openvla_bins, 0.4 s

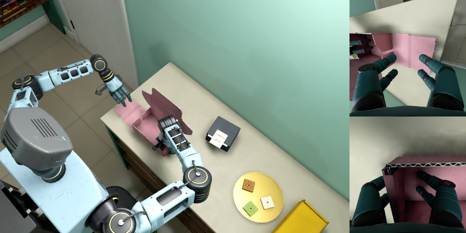R -27 138 1343, 0 47 88, -72 -61 33, 37, tips 18 -28 131, 19 26 130, -19 26 130, -19 -28 131. L -245 -77 1386, 41 71 57, -59 -27 76, 44, tips 19 30 131, 19 -30 131, -19 -30 131, -19 30 131. Base. Camera 1270, 1 -46 -89

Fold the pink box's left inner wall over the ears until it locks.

128 128 128 128 128 128 92 128 128 128 128 129 129 128 129 128 128 128 128 119 128 147 116 135 125 101 128 128 128 128 128 128 128 128 128 128 128 128 128 128 128
